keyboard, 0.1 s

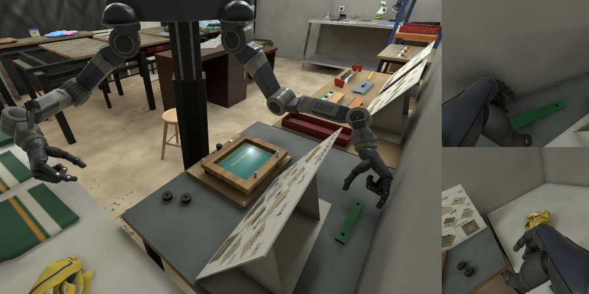R -412 420 486, 82 57 7, 8 0 -100, 25, tips 15 19 124, 15 74 125, 7 44 74, -10 40 66, -22 39 60. L 406 501 463, -46 78 -42, -68 -1 73, 52, tips 15 -2 124, 15 -94 126, 6 -43 74, -10 -40 66, -21 -39 59. Base. Camera 561, -1 58 82, 100 1 0

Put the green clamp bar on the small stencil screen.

R> x1 L> a5 f7 s5 i2 q1 l3 x13 thumb 0 -5 -7 index 0 5 -7
